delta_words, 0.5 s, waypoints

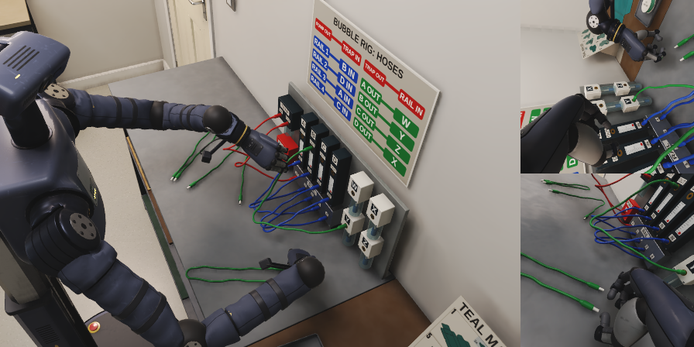R 80 1104 695, -16 99 2, 11 0 99, 12, tips 17 28 106, 18 65 108, 7 43 74, -10 40 66, -21 39 60. L 58 872 905, 61 68 40, -55 0 84, 11, tips 15 -28 124, 15 -66 125, 6 -43 74, -10 -40 66, -21 -39 59. Base. Camera 1157, 0 71 71, 100 0 0

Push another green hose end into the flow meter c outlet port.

R right 9 down 12 away 7 tipaway 0 close 1t500501500i500500500m500500500r500501500l500500501 L near 1 open 1t500501500i500500500m500499499r500500500l499500499 B500500500
